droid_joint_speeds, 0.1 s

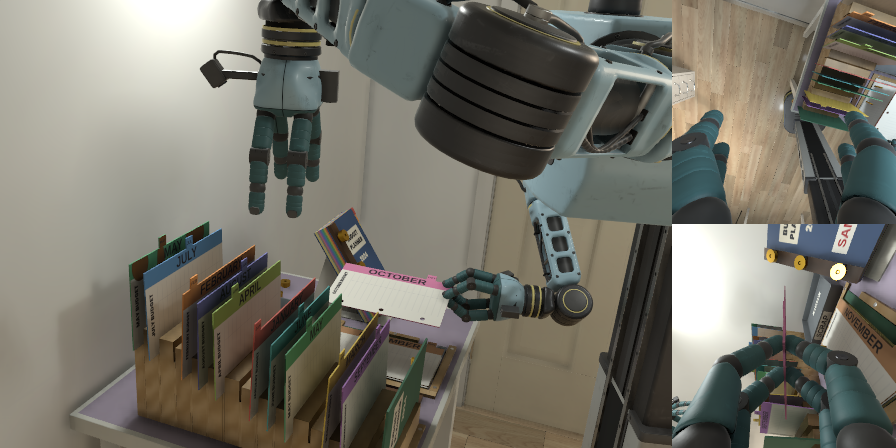R joints -11 49 -94 88 83 104 131, 181 -258 139, 100 -1 1, 0 -15 -99, 0, tips 18 -5 130, 19 6 130, -19 6 131, -19 -5 131. L joints 98 58 -80 115 -79 103 -32, 415 218 461, 0 0 -100, 0 -100 0, 112, tips 19 66 131, 19 -66 131, -19 -66 131, -19 66 131. Torso joints 870. Base. Camera 301 895 663, 8 -94 -33, -99 -11 6

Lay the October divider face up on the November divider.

[-0.03, -0.34, 0.11, -0.57, 0.09, -0.07, 0.31, 1.00, 0.000, 0.000, 0.000, 0.000, 0.000, 0.000, 0.000, 0.000, 0.000, 0.000, 0.000, 0.000, 0.00, 0.00, 0.00, 0.01, 0.00, 0.00, 0.00, 0.00, 0.000, 0.000, 0.000, 0.000, 0.000, 0.000, 0.000, 0.000, 0.000, 0.000, 0.000, 0.000, 0.000, 0.000, 0.000, 0.00]
